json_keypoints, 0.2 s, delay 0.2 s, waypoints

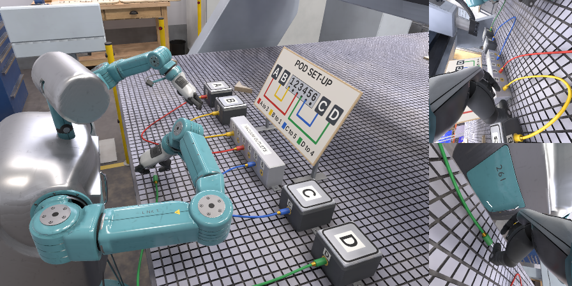R 333 69 36, 5 44 -90, -99 10 0, 14, tips 17 26 107, 17 67 108, 7 43 74. L 536 293 128, 45 17 -88, -34 94 0, 14, tips 17 -27 106, 17 -68 108, 7 -43 74. Base. Camera 264 -733 677, 27 79 -56, 95 -31 1
{"right": {"points": [327.6, 16.4, 144.3, 350.1, 67.0, 36.4, 315.9, 70.5, 36.4], "thumb": [17.1, 26.0, 106.5], "index": [17.1, 67.4, 108.0], "middle": [6.5, 43.3, 73.9]}, "left": {"points": [482.1, 273.5, 233.2, 530.4, 309.4, 128.0, 542.1, 277.4, 127.9], "thumb": [17.0, -26.6, 105.9], "index": [17.1, -67.8, 107.7], "middle": [6.6, -43.4, 74.2]}, "base": [0.0, 0.0, 0.000]}

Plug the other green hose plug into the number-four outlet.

{"right": {"points": [328.6, 15.3, 116.0, 351.3, 65.7, 8.1, 316.4, 69.5, 8.3], "thumb": [18.3, 26.8, 107.0], "index": [17.1, 67.7, 107.9], "middle": [6.6, 43.7, 73.3]}, "left": {"points": [482.4, 273.5, 232.6, 531.2, 309.4, 127.6, 542.7, 277.3, 127.5], "thumb": [16.8, -26.5, 105.9], "index": [17.2, -67.6, 107.1], "middle": [6.6, -43.5, 73.6]}, "base": [0.0, 0.3, 0.000]}
